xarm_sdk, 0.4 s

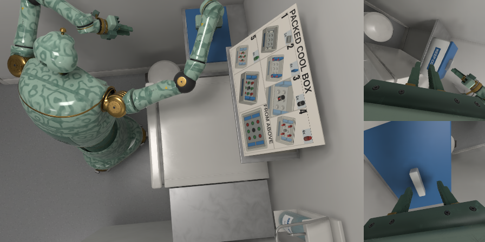R 602 -471 208, 20 9 -98, -44 90 -1, 60. L 465 -135 195, 49 -58 -66, 42 -50 75, 20. Base. Camera -50 -613 1277, 19 8 -98, 38 -93 0
right.set_servo_cartesian([601.7, -470.7, 207.9, -179.6, 12.5, -154.1])
right.set_gripper_position(462)
left.set_servo_cartesian([464.9, -134.6, 195.4, 131.0, -0.3, 40.1])
left.set_gripper_position(155)
base.move(0.0, 0.0, 0.0)

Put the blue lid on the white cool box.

right.set_servo_cartesian([550.4, -450.2, 210.7, -179.2, 14.0, -157.8])
left.set_servo_cartesian([465.1, -135.0, 194.7, 131.1, -0.3, 40.1])
base.move(-0.1, 0.2, 0.0)
